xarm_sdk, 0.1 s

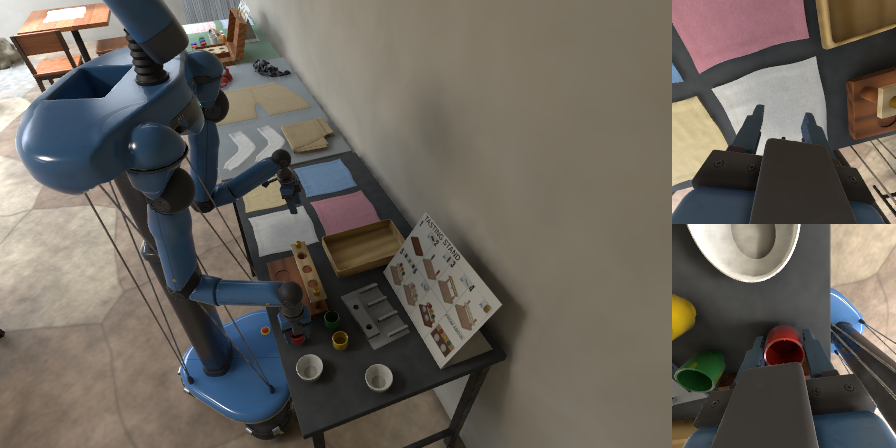R 324 -247 850, 0 0 -100, -95 -31 0, 52. L 294 282 962, 14 -4 -99, -14 -99 2, 55. Base. Camera 481 -965 2015, -1 73 -68, 100 -1 -3
right.set_servo_cartesian([324.3, -247.1, 849.8, 179.8, -0.1, -71.8])
right.set_gripper_position(472)
left.set_servo_cartesian([293.9, 281.9, 962.3, 178.9, -8.2, -7.9])
left.set_gripper_position(498)
base.move(0.0, 0.0, 0.0)

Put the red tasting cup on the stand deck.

right.set_servo_cartesian([324.3, -247.1, 850.6, 179.8, -0.2, -71.8])
right.set_gripper_position(418)
base.move(0.0, -0.1, 0.0)
